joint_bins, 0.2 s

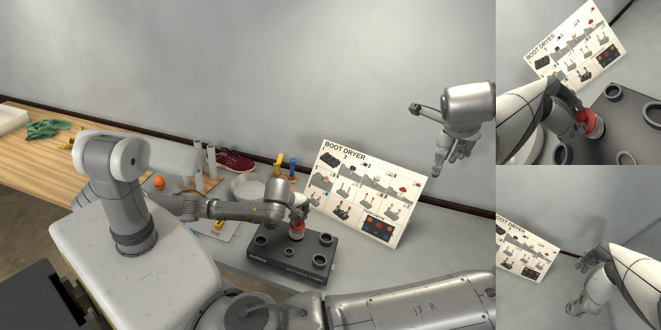R joints 94 68 -64 76 -99 80 -146, 721 -292 519, 0 0 -100, 100 -8 0, 69, tips 12 8 134, 26 93 135, 7 94 135, -11 43 71. L joints 40 22 -51 109 12 -96 65, 623 40 148, 1 -1 -100, -100 -1 -1, 20, tips 16 -33 134, 25 -68 135, 6 -69 135, -11 -47 60. Torso joints 760. Base. Camera -64 -377 993, 58 55 -60, 69 -73 -1

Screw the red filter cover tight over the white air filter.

128 128 128 128 128 128 128 171 128 128 128 128 128 128 128 128 128 128 128 128 128 129 125 127 128 130 130 11 128 128 128 128 128 128 128 128 128 128 128 128 128 128 128 128
